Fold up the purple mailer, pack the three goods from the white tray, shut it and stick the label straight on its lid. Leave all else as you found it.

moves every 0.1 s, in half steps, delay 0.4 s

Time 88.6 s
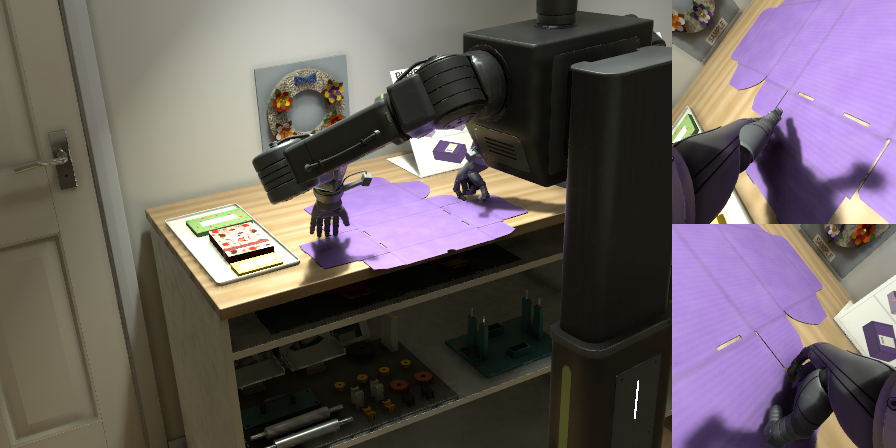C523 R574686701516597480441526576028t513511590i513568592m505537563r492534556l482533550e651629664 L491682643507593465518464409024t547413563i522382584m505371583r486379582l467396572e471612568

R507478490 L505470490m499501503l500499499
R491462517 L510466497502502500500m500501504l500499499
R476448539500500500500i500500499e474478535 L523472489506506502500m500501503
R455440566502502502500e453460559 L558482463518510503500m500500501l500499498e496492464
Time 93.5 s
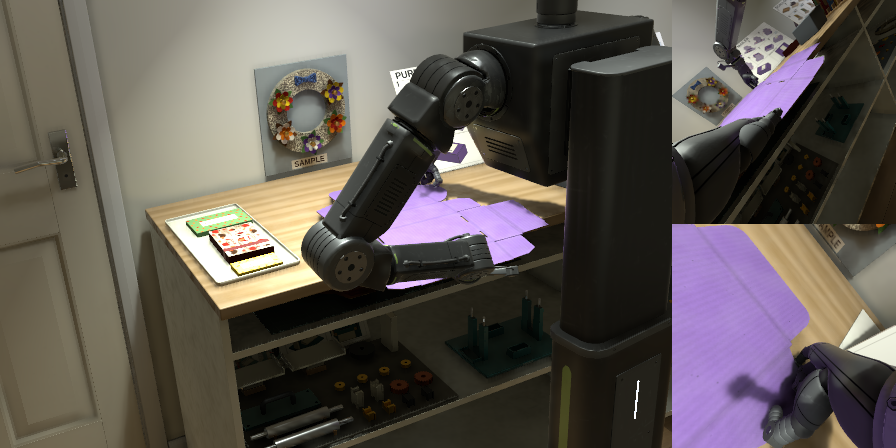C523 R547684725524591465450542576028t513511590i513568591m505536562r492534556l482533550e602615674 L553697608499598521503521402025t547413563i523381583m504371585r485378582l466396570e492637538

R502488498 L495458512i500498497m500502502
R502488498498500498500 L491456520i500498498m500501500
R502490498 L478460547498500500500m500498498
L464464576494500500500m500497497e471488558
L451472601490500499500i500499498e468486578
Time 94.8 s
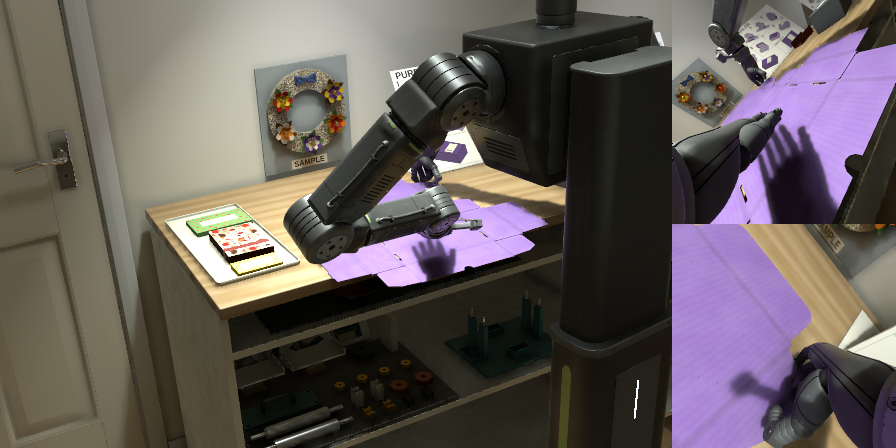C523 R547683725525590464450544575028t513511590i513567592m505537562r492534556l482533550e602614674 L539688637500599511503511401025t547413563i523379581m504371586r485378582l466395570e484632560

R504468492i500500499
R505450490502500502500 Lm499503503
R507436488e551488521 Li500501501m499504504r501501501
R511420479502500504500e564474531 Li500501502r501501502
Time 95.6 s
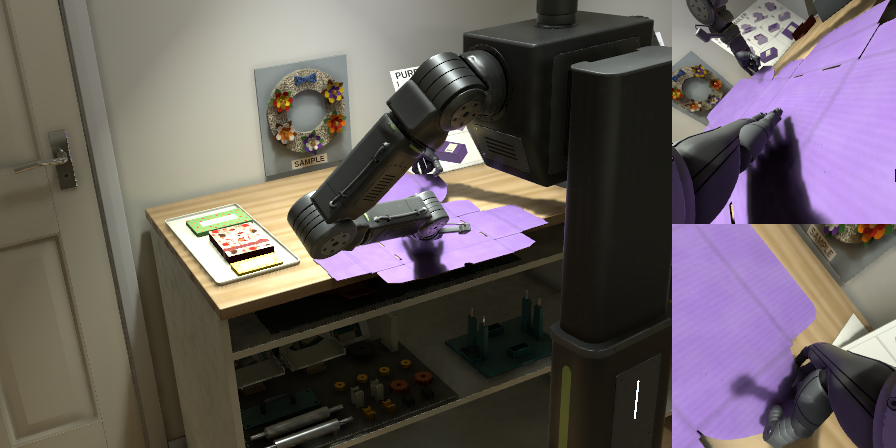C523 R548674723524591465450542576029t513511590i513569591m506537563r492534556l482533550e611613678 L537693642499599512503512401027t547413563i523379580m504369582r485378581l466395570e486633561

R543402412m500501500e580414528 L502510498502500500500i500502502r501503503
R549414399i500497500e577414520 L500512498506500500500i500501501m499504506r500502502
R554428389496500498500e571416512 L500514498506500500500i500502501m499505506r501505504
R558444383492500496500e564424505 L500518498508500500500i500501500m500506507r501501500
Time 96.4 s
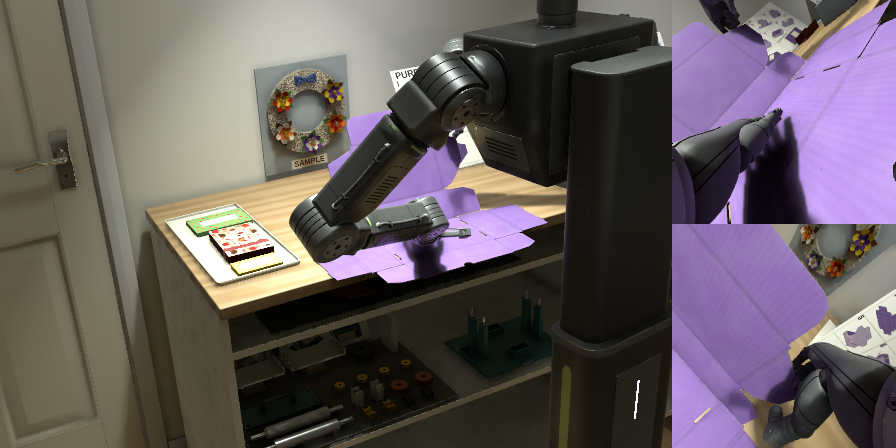C523 R560643699522592467449540577028t513511590i513567591m505537562r492534556l482533550e639588687 L537694643499598519503519402025t547413563i522380583m503370585r485379583l466395570e487635559

R556524383479500487500e506446498 L502522500514500499500i500500498r500501498
R550536393479500487500e496456500 L502520498508500500500i500500498
R545546406481500489500e484470501 Li500500497r500501499
R538552420485500491500e482494503 Li500501499r501502501
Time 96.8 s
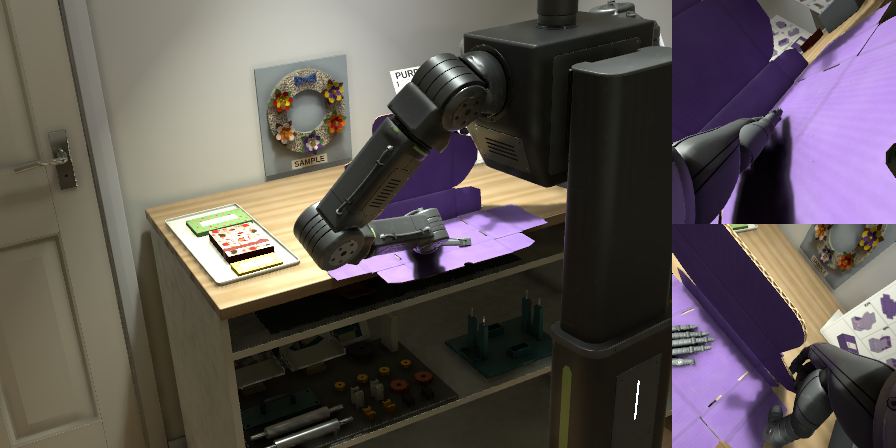C523 R570640678526588461451547574028t513511590i513567591m505537562r492534556l482533550e645578686 L537696643499596529502529404025t547413563i522380582m504371585r485379583l466395570e489637555

R533552434488500493500i499500500 Li500501500m500507507r501502501
R525548449490500493500i500501500 Lm500508508
R520542459492500494500 Li501501501r500502502
R514536469 Li501501502r500502503
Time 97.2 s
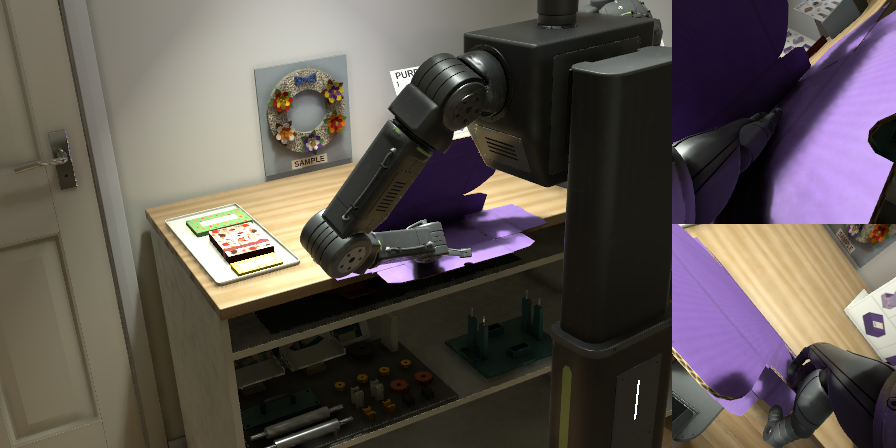C523 R578646660532582452455558568028t513511590i513567591m505537562r492534556l482533550e644573686 L537698644499593536502536407027t547413563i522379578m503369583r485378579l466395570e491638553

R511530477496500498500
R507520486 Li500501503r500502504
Ri500500501 Li500502503
R502504496 Lm500508509
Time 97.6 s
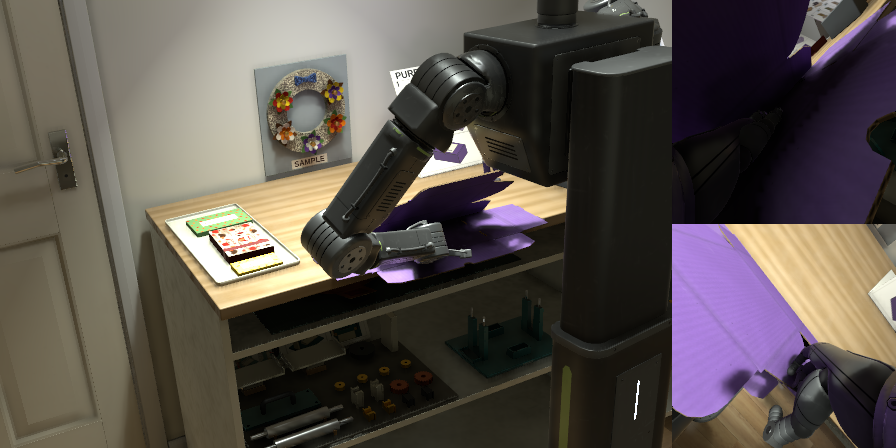C523 R583654651535577447457563564028t513511590i513567591m505537562r492534556l482533550e642577687 L537698644499593535502535407026t547413563i523379578m503369583r485378579l466395570e491638553

L500506496i500502503r500503504
Li500502503m500508509
Lm500510510
Li500502503m500510510r500503504
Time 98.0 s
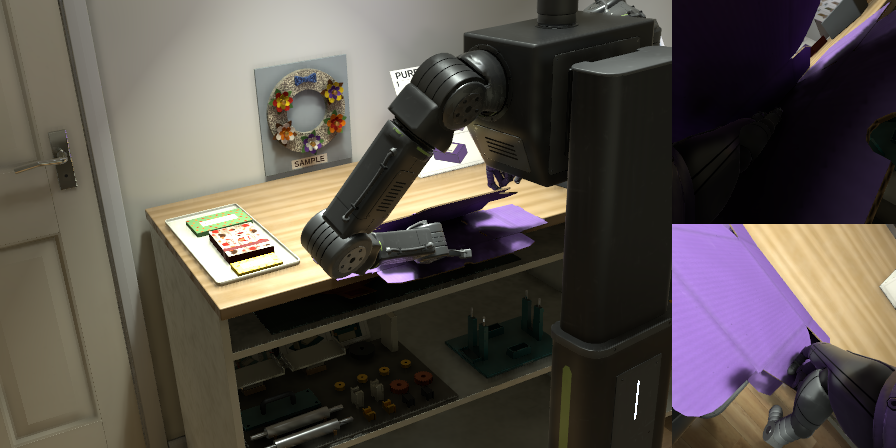C523 R584657649535577446457564564028t513511590i513568591m505537562r492534556l482533550e642579687 L537698644499593536502536407026t547413563i523379579m503370583r485378580l466395570e491638553

R502502498e494494500 L500508496i500503504m500510510r500503504e502496504
Re492490500 Lm500510510r500503504e508488506
R500502498e490486501 Lr500503504e512480505
Re488486501 Lm500510510e516474507
Re488484501 Lm500510510e520472507
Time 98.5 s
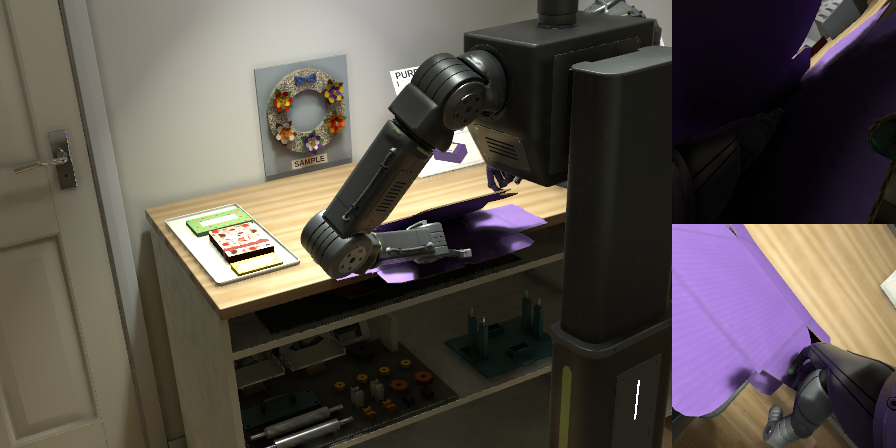C523 R584658649535577446457564564028t513511590i513568591m505537562r492534556l482533550e641578687 L537698644499593536502536407026t547413563i523379580m504370584r485378581l466395570e491638553

Re488482501 Lr500502503e520470509
Re488480501 Lm500510510e522470509
R500500498e488482501 Le520472509
R502498498e490484499 Le517476509
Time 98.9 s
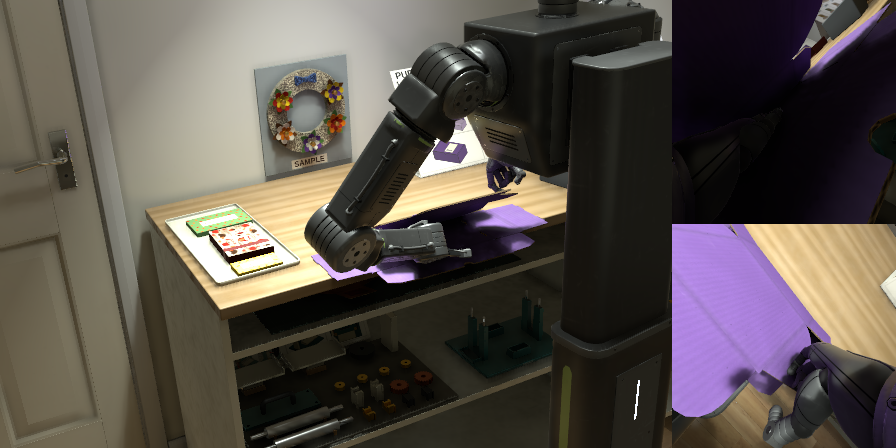C523 R584658649536576446457564564028t513511590i513567591m505537562r492534556l482533550e640576687 L537698644499593536502536407025t547413563i523379581m504371585r485378582l466395570e494635553

L502508496r500503503
Re496494500 Le506490508
Lm500511511r500502502
Li499503503
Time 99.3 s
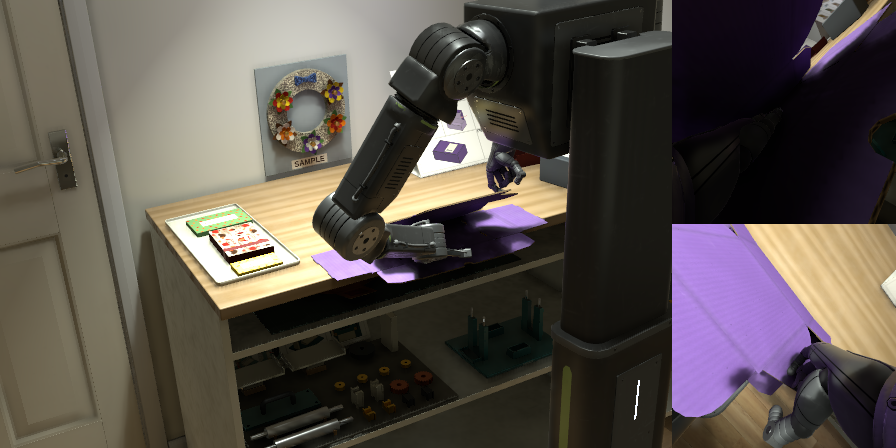C523 R584658649536576446457564563028t513511590i513567592m505537562r492534556l482533550e638572687 L537698644499593536502536407025t547413563i523379581m504371585r485378582l466395570e498630553

Lr500503502
hold
hold
L500508494496500500500r500502502
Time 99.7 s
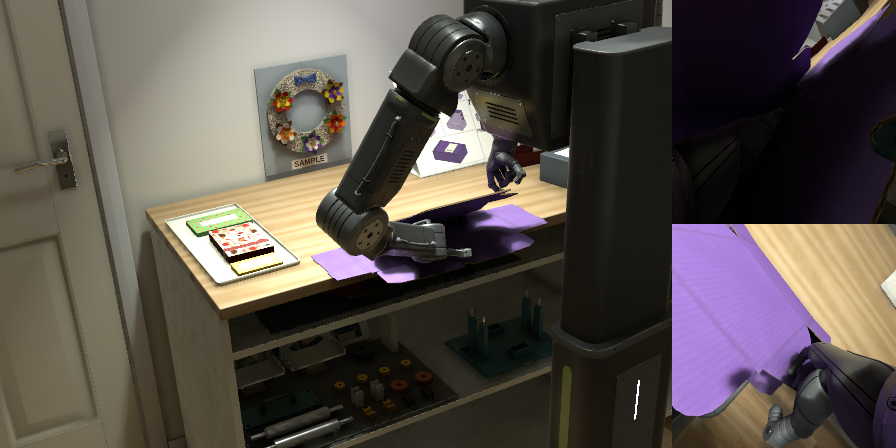C523 R584658649536576446457564564028t513511590i513567592m505537562r492534556l482533550e637572687 L537698644499593536502536407025t547413563i523380581m504371585r485378582l466395570e499629554

R500496500 L500508496r500501502
R496482508502500502500 Li500502503
R489466523504500502500 L502508494492498498500
R480448541508500504500 L502508492490498499500r500502503
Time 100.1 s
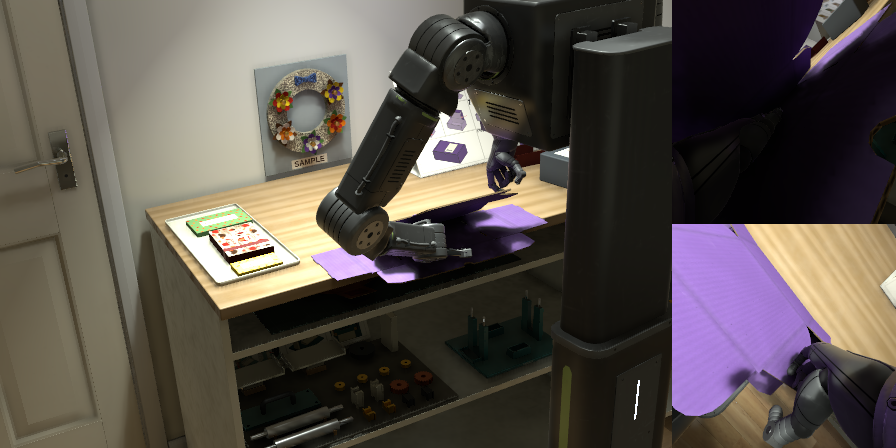C523 R584658649535577446457564564028t513511590i513567592m505537562r492534556l482533550e637571687 L537698644499593536502536407025t547413563i522380582m503371586r485379582l466395570e499629553

R471438556510500505500i499501500 L500508492488500499500
R462434574513500509500 L500508494486500499500m501511510
R458436586515500509500 L500508494486500499500i500503504m501511510r500503503
R453448597517500511500e500462500 L500508494486500499500r500504504
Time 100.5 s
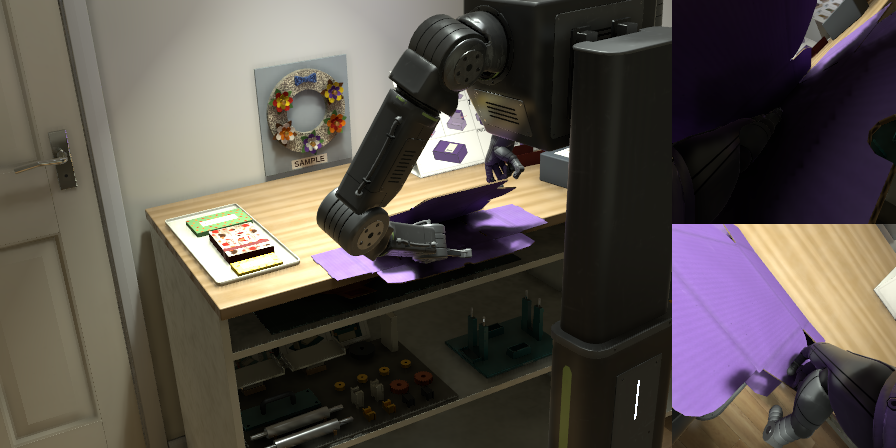C523 R582653652535578448457562565028t513511590i513567592m505537562r492534556l482533550e639568687 L537698644499593536503536407025t547413563i522379582m503371585r485378582l466395570e499629554

R451460601517500511500i500500499 L500508494484500499500i500504504
R449474603517500511500 L502508494484500499500i500503503r500503502
R449484603515500509500 L502508492484500499500i499506505m500512511r500503502
R451500601515500509500 L500508492484500499500i500502502
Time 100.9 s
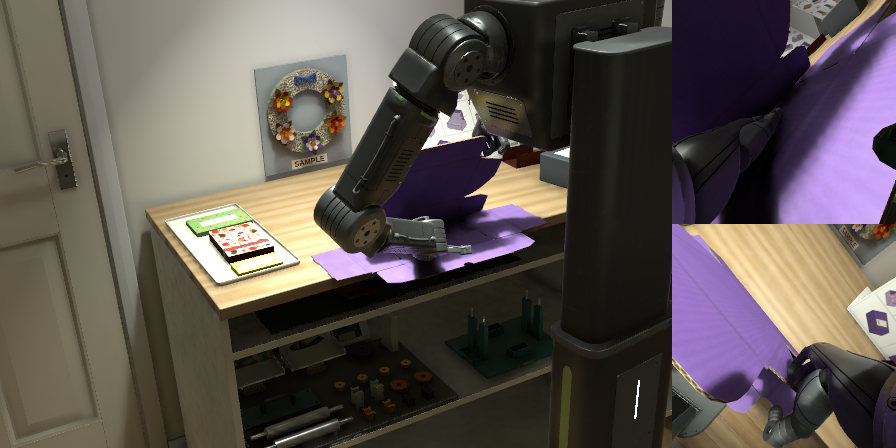C523 R575642666530584455454554570028t513511590i513568592m505537562r492534556l482533550e640562687 L537697644499595532503532405026t547413563i523379581m504371585r485378582l466395570e497628555

R453512595515500509500 L500508492484500499500i500502501r500503504
R461518588515500509500i500500501e468512504 L500508492i500502501m501512512r500502503
R468512584515496509500e474504501 L502506492486500501500i500502500r500503503
R486488581517486511500e498496500 L500504494r500502503
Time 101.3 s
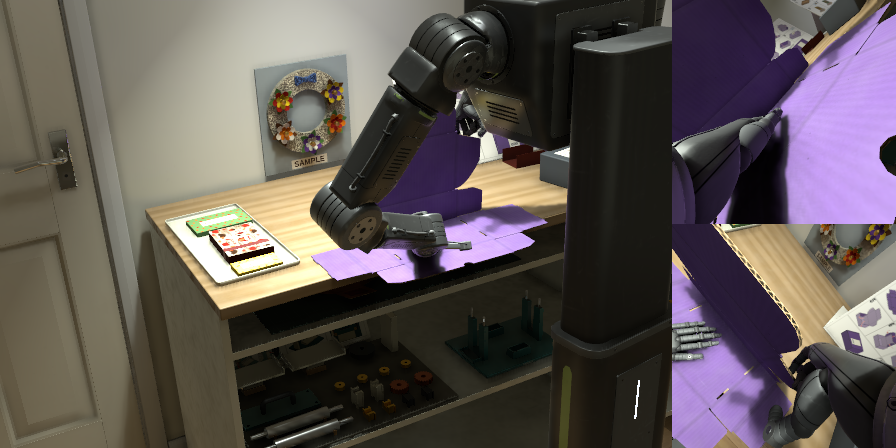C523 R566639684525589462451546574028t513511590i513568591m505537562r492534556l482533550e637560687 L537696643499596528502528404025t547413563i522380582m503371585r485379582l466395570e496626556

R508466570517472513500 L502502494488500501500
R547464524515456513500 L502492494r500503503
R585476474513444515500 L502480494i500499499r500502502
R611490432513436515500 L502470494i500499500m500512511
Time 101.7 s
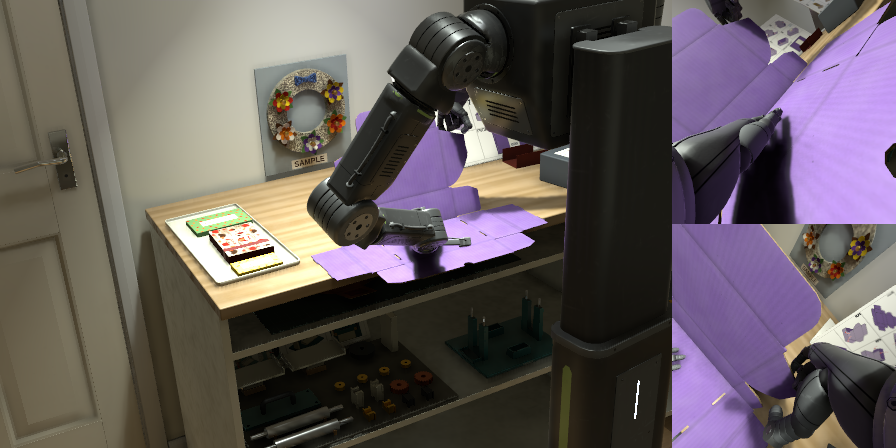C523 R560641700521593470446537576028t513511590i513568592m505537562r492534556l482533550e633561688 L537696643499597525502525403025t547413563i522380581m504371585r485379582l466395570e495625557

R620496416511432515500 L501464490m500511509r500499498
R607504410509432516500e635510439 L504466468498504498500i500499500m500508506r500498498e473480487
R588518413507432516500 L505472438500510498500i500500501m500496496r500498498
R553552411503434516500 L507478398502516500500i500499500m500489490
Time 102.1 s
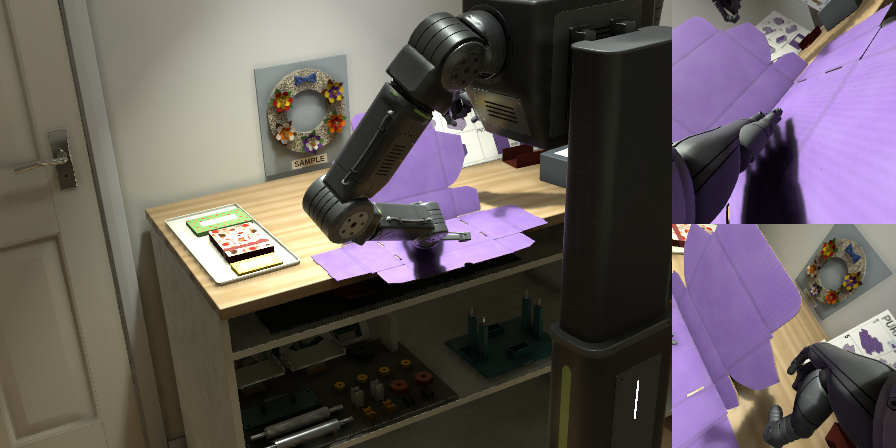C523 R572637701520597484423525559028t513511590i513568592m505537562r492534556l482533550e651560685 L537693643499598522502522403022t547413563i522380581m504377592r485381584l466395570e492624558

R527584408501434516500e527538481 L511484367502520500500m500488490
R511602407501436516500e502548496 L516490355502520500500
R507598411501440516500e494550500 L523496361500516500500i500500499m500497497
R507568438501458512500 L527506370500512500500i500499499m499499498
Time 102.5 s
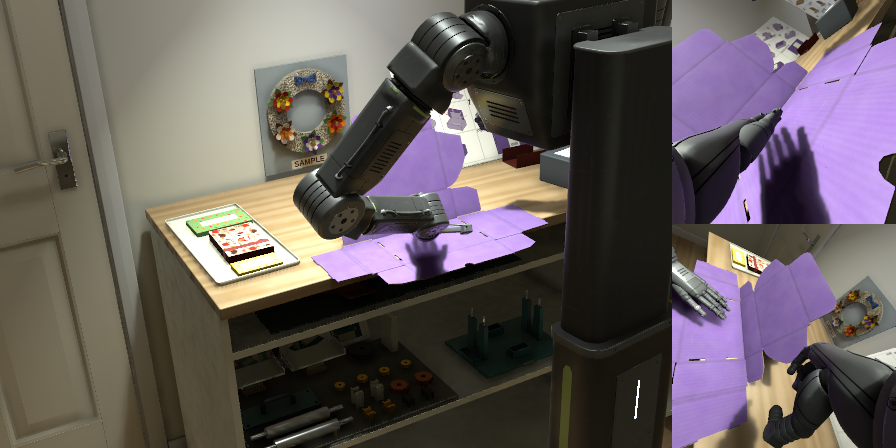C523 R587640687514599496404515525028t513511590i513568592m505537562r492534556l482533550e671563675 L538687634500598522498522402022t547413563i523379581m504378593r485379582l466395570e488620552

R504534466500478506500 L534514378500510500500m500500499
R503510488500492502500 L536522386500508500500m499500500e511486441
L537526396500506498500m500501500
L526520427
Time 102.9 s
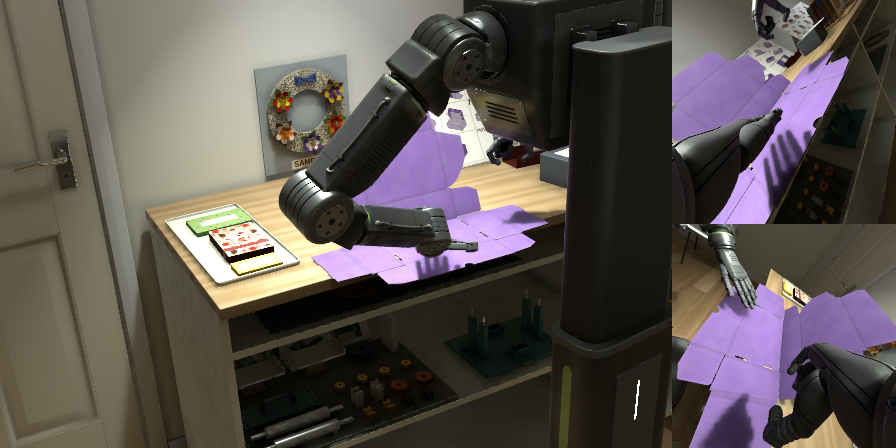C523 R589656673506600501401506490028t513511590i513568592m505537562r492534556l482533550e671570674 L541686611502597522488522403025t547413563i522380582m504372587r485379582l466395570e485615535

hold
Lm500496495
hold
hold
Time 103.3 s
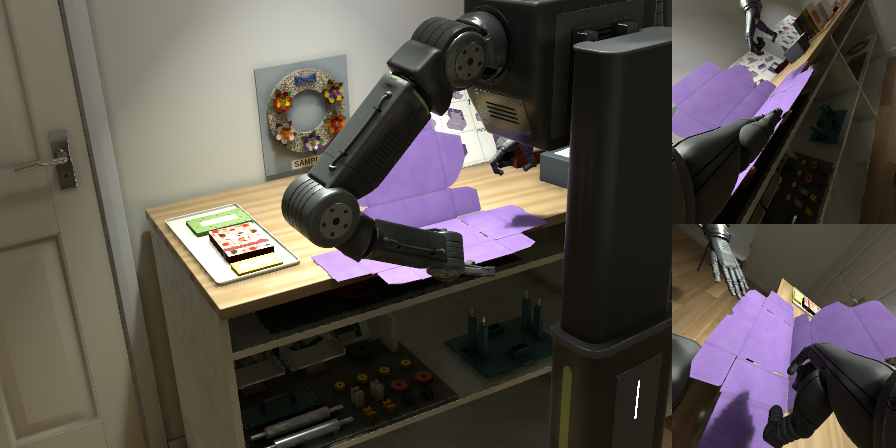C523 R589657671505600501401505487028t513511590i513568592m505537562r492534556l482533550e671571674 L547690593504597523485523404024t547413563i523378580m504375590r485379582l466395570e488613526

Lm500497496
hold
Lm500501500
L500502500m500497497
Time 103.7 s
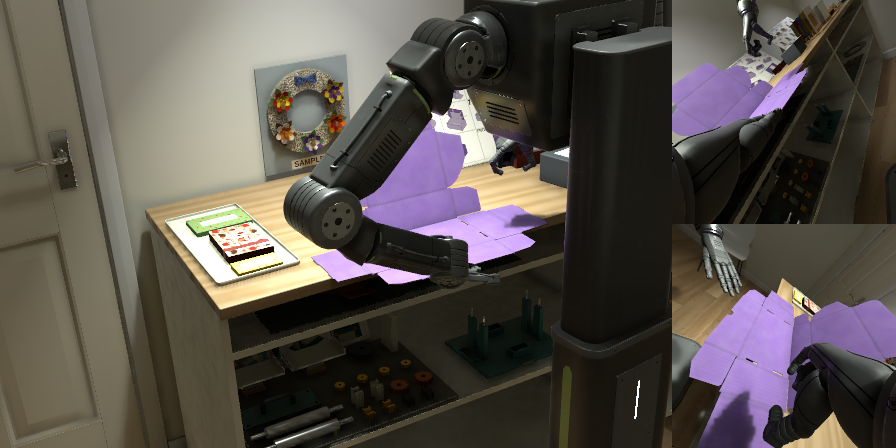C523 R589657671505600501401505487028t513511590i513568592m505537562r492534556l482533550e671571674 L547691592504597522484523404025t547413563i523378580m504374589r485379582l466395570e488613525

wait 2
Lm500500499
Lm500500499
hold
Rt500499501i500501501m500500501 Lm500501500
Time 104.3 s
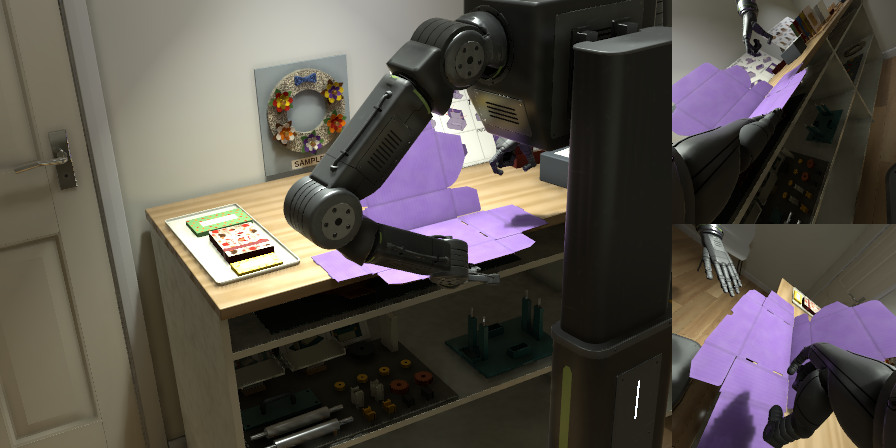C523 R589657671505600501401505487028t513511590i513568592m505537562r492534556l482533550e671571674 L547691592504597522484523404025t547413563i523378580m504372588r485379582l466395570e488613526

Rt501492507i500511503m500502510r500499504l500500501 Lm500497496
Rt501480510i501527504m498522530r498507525l500500512
Rt500469505i504535499m498555532r496536541l497516534
Rt499465491i505529494m499568517r495569530l493552533
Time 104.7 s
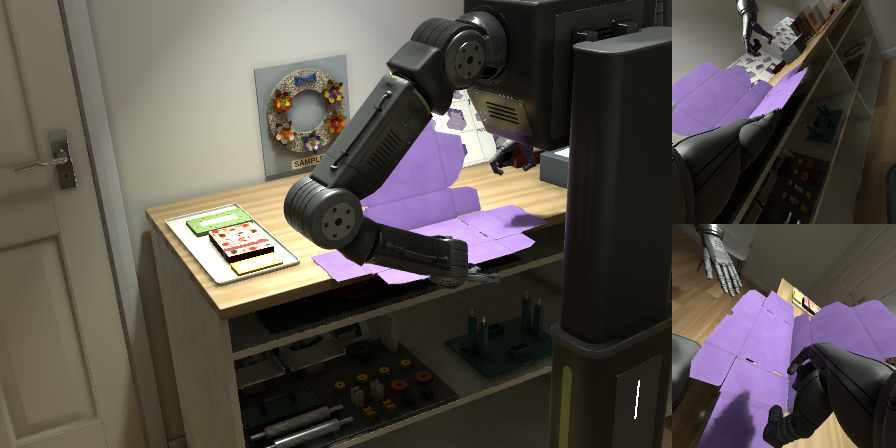C523 R589657671505600501401505487028t513511590i513568592m505537562r492534556l482533550e671571674 L547691592504597522484523404024t547413563i523378580m504374590r485379582l466395570e488613526

Rt499476489i504517494m500550501r497566510l491569510
Rm501523494r502540494l494557487
Rt499491493m500510496r503515493l498527482
Rr502508495
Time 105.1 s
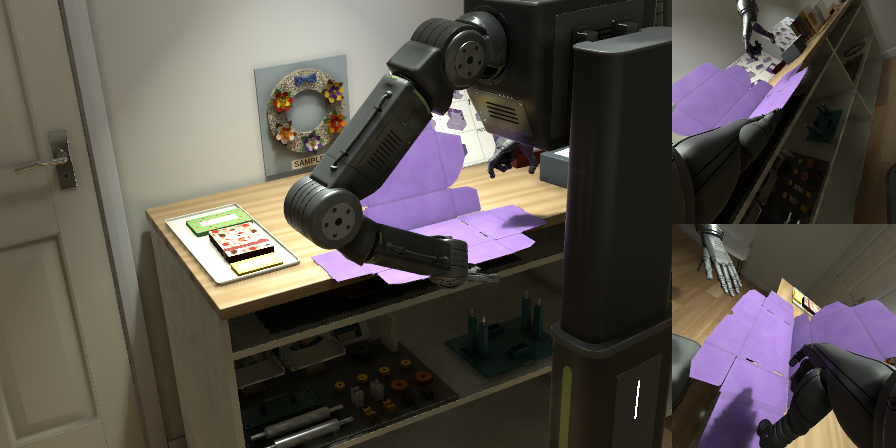C523 R589657671505600501401505487080t514487600i515599595m503570597r488551591l481537575e671571674 L547691592504597522484523404024t547413563i523378580m504374589r485379582l466395570e488613526

R478504491500496502500t500506505i500492506m500496505r501496504l503490509 Lm500501500
R439516479498488504500t500512509i500486510m500488509r500489508l502489510 Lm500497496
R404526471498482506500i500485510m500487509r500488509l502489509
R388532466498480506500t500508506i500486509m500487508r500488507l500492506
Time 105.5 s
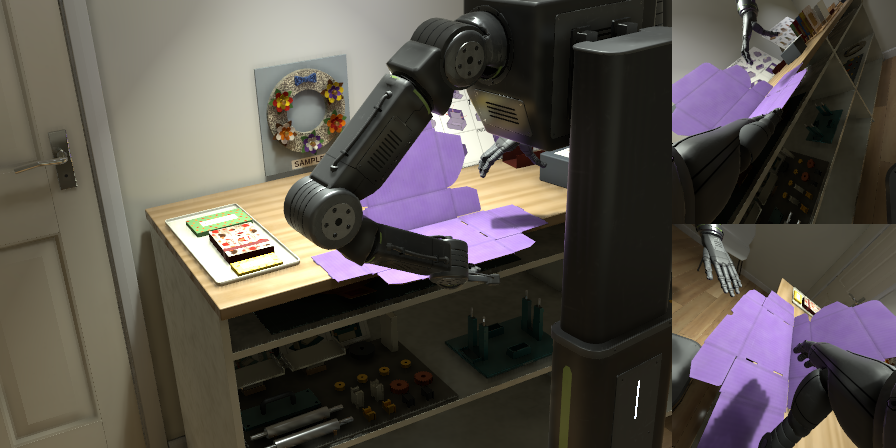C523 R589657671505600501401505487080t513469589i518611590m503609592r489606591l474603572e671571674 L547691592504597522484523404025t547413563i523378580m504374589r485379582l466395570e488613526

R386534466500482506500t500504503i500487507m500487506r500488505l500494504 Lm500497496
R390536466500484506500t500504502i500488504m500487503r500488503
R394538470500486504500t500505502i500494502m500495501r500497501l500497501 L502510496m500501500
R396542471500488504500t500508503i500497500m500496500r500496500e386538512 L502532494m500497497
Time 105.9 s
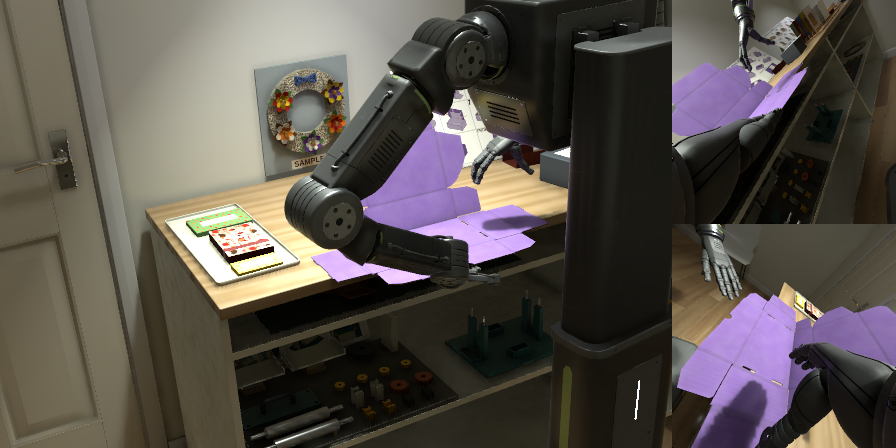C523 R578660668503600500402503480080t513479597i518597600m503598601r489597598l477589585e658575681 L547691592504597522484523404025t547413563i523378580m504374589r485379582l466395570e488613526

R397546475500490502500t500510504i500501499m500498500r500498500 L498552498500502502500
R399550477500492502500t500503501i500503499 L494562508
R407550483500494502500t500515503i500495501m500494501 L487552525m500500499
R423548486t500500501i500503498m500499500l500504499 L480530541m500500499
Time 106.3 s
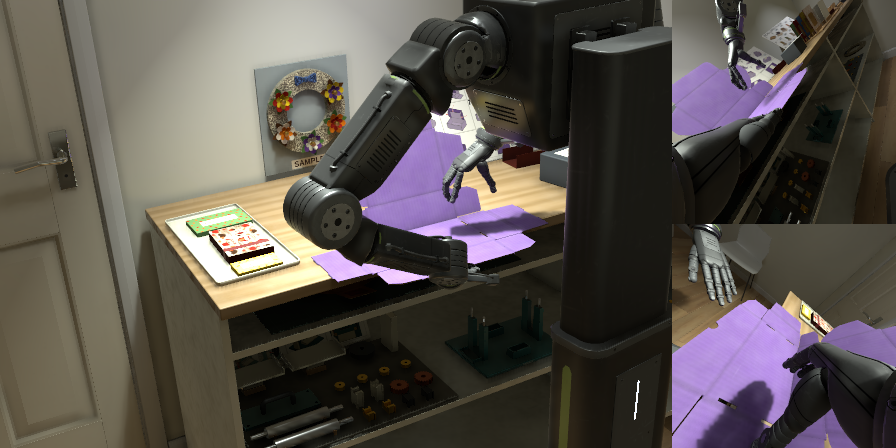C523 R559667663501600500404501471080t513485601i517582606m503586605r489587602l477583588e639583685 L547692592504597522484523404024t547413563i523378580m504375591r485379582l466395570e489614526

R445544491502498502500 L480512543
R468538496t500501500m500501500l500502499 L487502529m500501500
R484534497t500501500m500501500l500497502 Lm500497496
R494530498l500497502
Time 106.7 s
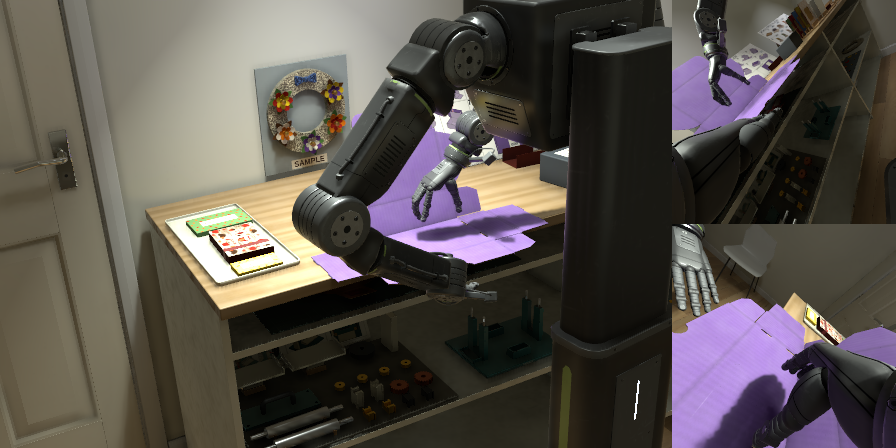C523 R542675660500600499406500466070t513497605i517578607m503582605r489584602l477583588e620589683 L546701594504597522483523404025t547413563i523378580m504373588r485379582l466395570e491618529

R498526498t500499500
R500524500
R500516500500500500500i501506498 L502490500
R502514500i501508497 L500474500
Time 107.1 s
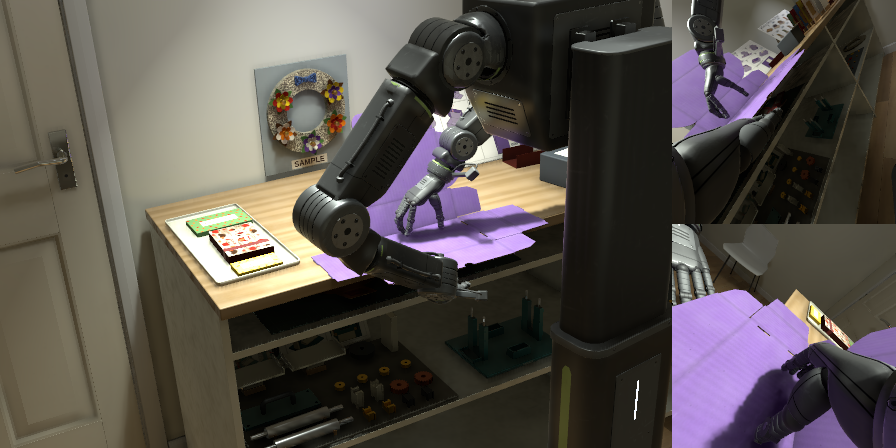C523 R536682659500600500406500465072t513496604i517580607m503583605r489584602l476585587e614593681 L543702599503597522483522404024t547413563i523378580m504375591r485379582l466395570e491618530

Ri501508497 L498458502l500501501e478480499
Ri501509496m499502501 L496446504m500501500e474474499
Ri501508496 L495440510m500497496r500499499
Rt500501500i500507495 L491434520l500500499
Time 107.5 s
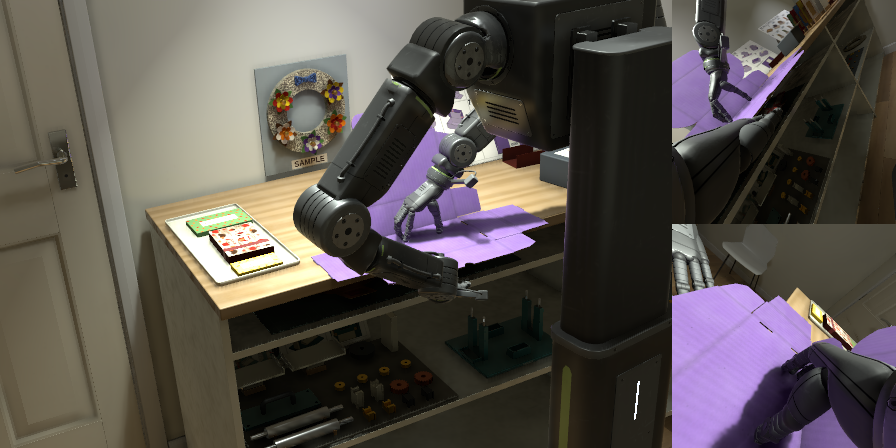C523 R536684659499600500406499465073t513495604i517580607m504582604r489584602l476583588e613594680 L544701599503597522484523404025t547413563i523378580m504374589r485379582l466396570e490618530

Ri500508495m499503502 L486434533500500500500r499498498
Rt500502500i500501497m499504502 L480436543498500500500m500497496
Rt500503501i500496502 L475446553494500500500r499499499l499497496
Rt500512502i500502500m499500501 L469456562488500503500m500501500
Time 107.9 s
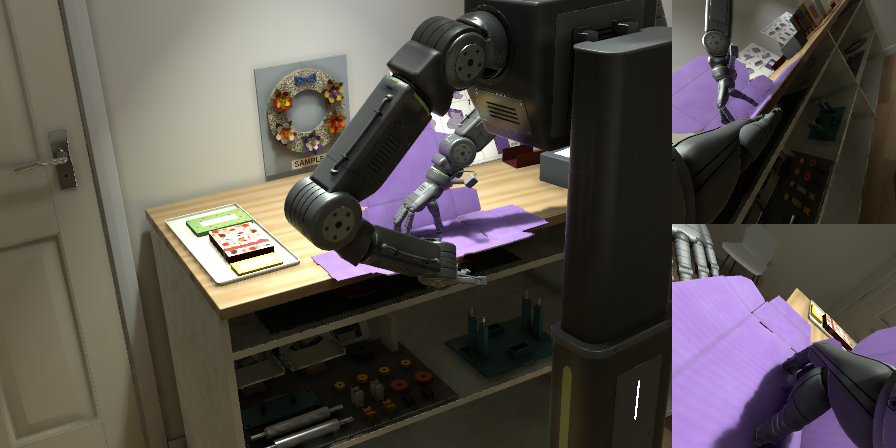C523 R535684659499600500406499465077t513494604i518586605m504581604r489584602l476583588e613594680 L543693599504598522484522404024t547413563i523378580m504375590r486379583l467398573e486613530

Rt501526502i499496502m500495501 L468468568482500503500m500497497r498496494l499497497
Rt501534500i499488503m501492501 L468480570476500505500l499497497
R504514498t502536499i499485504m501491501 L471492564474500505500r497492490l500499500e476492583
Rt502530499i500491502 L475504555472500505500m500498497r496492490l500501501
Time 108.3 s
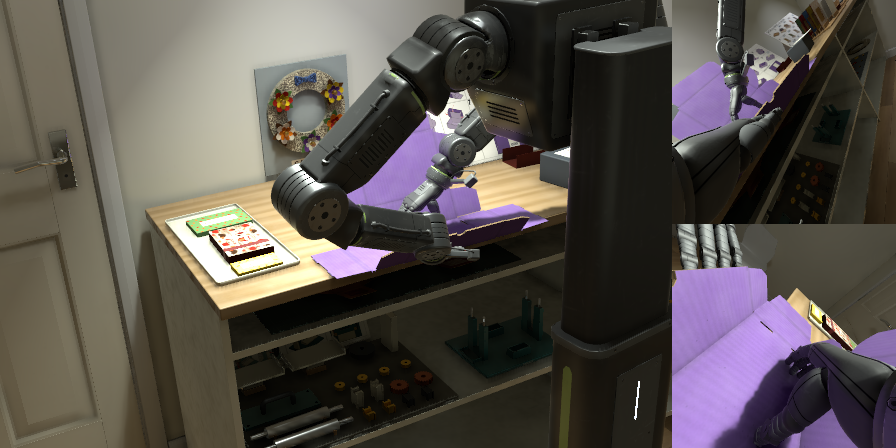C523 R535684659499600500406499465078t512494604i518588603m503582605r489584602l476583588e613594680 L539683606504598519484519403025t547413563i523378580m504374589r487383588l467399573e481609535

Rt501515500i500502500m501497501 L478510545472500505500r496492490
Rt501505500i500506499m500502500 L484512535476500503500r496494491
Rt500498500i500508499m500504500 L487512523484500503500m500499498r496495491
Rt500494500i500506499m500505500 Lm499498498r496495492
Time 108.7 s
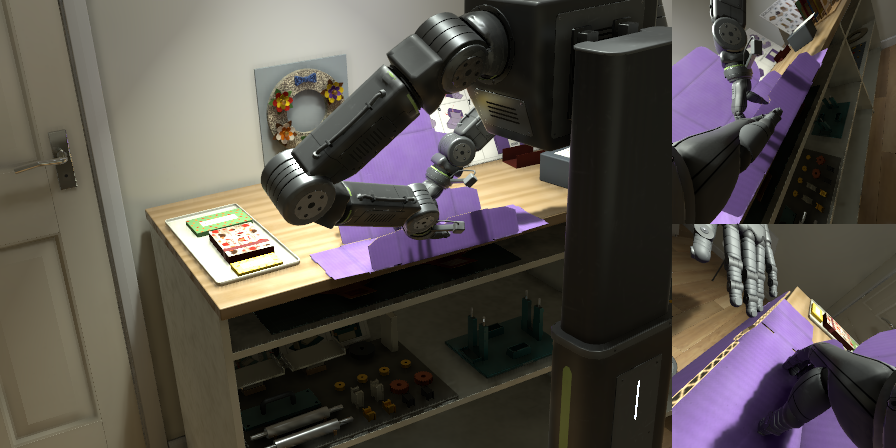C523 R536684659500600501406500465059t512506606i517578606m503578605r489584602l476583588e612593680 L534680616501600505483506402026t547413563i523378580m504372587r487383587l466396570e477608548

Rt502493500i500504499 Lm498498498r497497493
Rt503493499i500503499m500505500 Lr497497493
Rt503492499i500503499 Lm496499498r498497493
Rt503492499 Lm496499498r500499497
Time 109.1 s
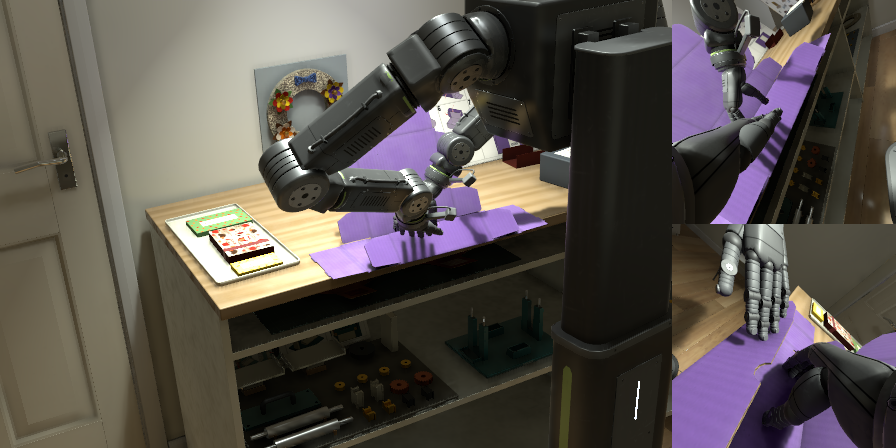C523 R535684659501600501406501465059t510509606i517584605m503577605r489584602l476583588e612593680 L532681620499600495482495402025t547413563i523378580m505372587r485377581l466397571e476607554

Ri500502499 Lm495500498r502502504
Rt502494500 Lr503504507
L500506504m495499497
Rt503493500 L505500490504496500500m494499497
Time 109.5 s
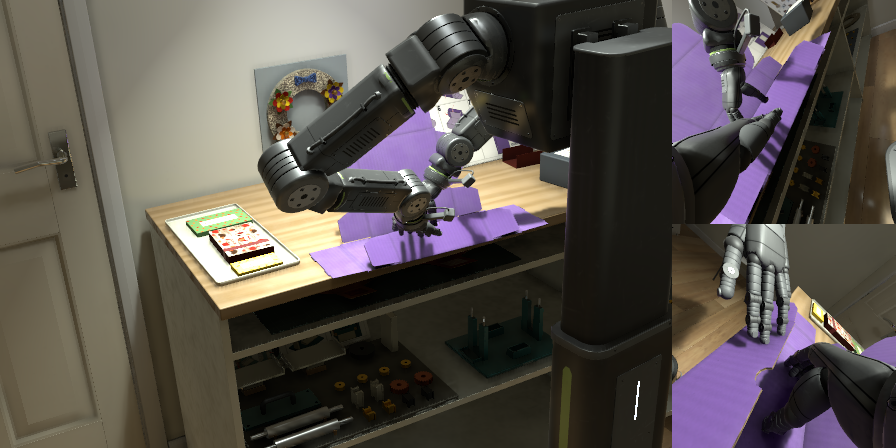C523 R535684659500600501406501465067t510504605i517588604m503579605r489584602l476583588e612594680 L532681621499600495482495402026t547413563i523378580m506371585r482373573l466397571e476607554

Rt503497500i500499501 L515494473518496497500m494499496
Rt502502500i500496502m500501501 L527496448530498494500m494498495r500502503
Rt502510500i500492502m500499501 L534498430536498494500m496498494r500502504
Rt502515500i500491502m500497501 L522492423528502495500m499499498r500501502
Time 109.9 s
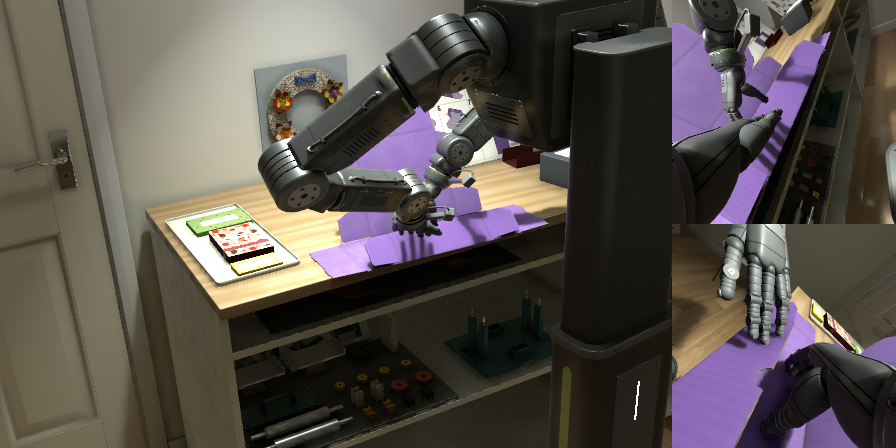C523 R535684659500600501406501465068t510503606i517590604m503579605r489584602l476583588e612594680 L532681621499600496482495402026t547413563i523378580m506371586r485376578l466397571e476608553

Rt502511500i500496501m500498501 L496480428514506497500m503499501r500502503
Rt502505500i500502499m500498500 L460458432500514500500m504499501r500500499
Rt502500500i500504499m500499500 L431438436488520503500m503502504r500499498
Rt502498500i500505499 L395430453478522505500
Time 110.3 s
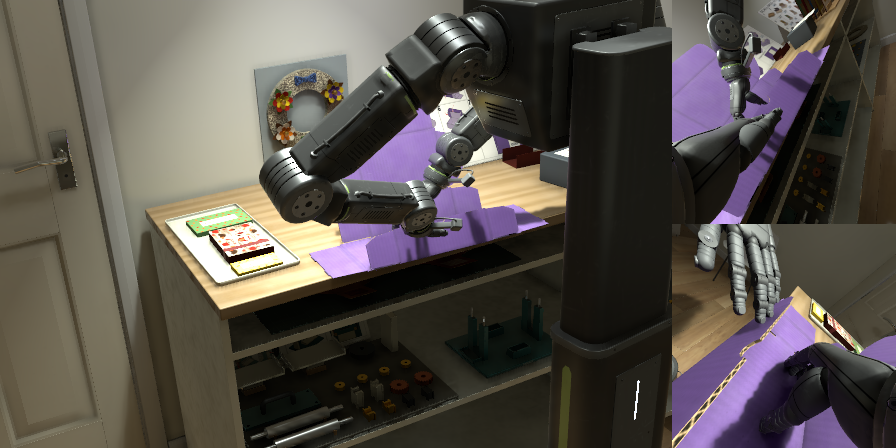C523 R535684659501600501406501465065t511505606i517584606m504581605r489584602l476583588e612593680 L536680613502599513483513402027t547413563i523378580m500369581r485377581l466397571e479608538

Rt502495500i500505499m500500501 L371432479468520508500
Rt502495500m500501501 L359440515464516510500
Rt502495499i500502499m500502501 L362448549463512512500
R510510499t502495499 L380458576465508512500e471462562
